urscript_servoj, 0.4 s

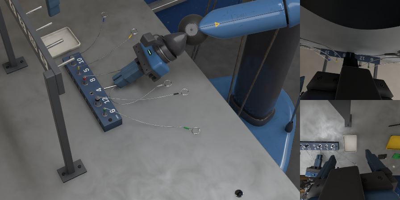R joints 6 20 94 0 -114 -6, 541 -267 178, 0 0 -100, 0 -100 0, 94. L joints -41 -4 76 -48 -22 -124, 480 -52 18, 79 -32 -53, 37 93 0, 3. Torso joints 832. Camera 957 575 1000, -40 -44 -80, -75 66 2
servoj([0.1106, 0.3474, 1.6372, -0.0001, -1.9851, -0.1107]) # right
rq_move(0) # right
servoj([-0.7206, -0.0779, 1.3315, -0.8374, -0.3899, -2.1572]) # left
rq_move(246) # left
set_torso([0.832])

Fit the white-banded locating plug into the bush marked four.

servoj([-0.7214, -0.0799, 1.3418, -0.8262, -0.3989, -2.1703]) # left
rq_move(255) # left
